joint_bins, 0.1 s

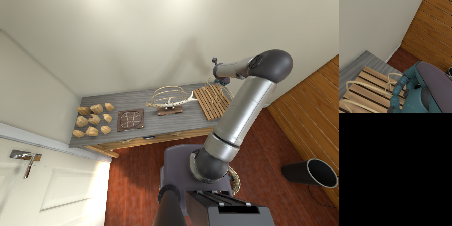R joints 31 49 23 86 105 -37 -63, 653 -223 218, 24 11 -96, 30 -95 -3, 0, tips 18 36 106, 19 51 108, 7 44 68, -10 41 60, -21 40 55. Torso joints 797. Base. Head 0 60. Camera 10 153 865, 50 0 -87, 0 -100 0

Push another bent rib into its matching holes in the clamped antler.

119 125 113 129 140 136 123 0 128 128 128 128 128 128 128 128 128 128 128 128 128 128 128 129 128 128 128 128 128
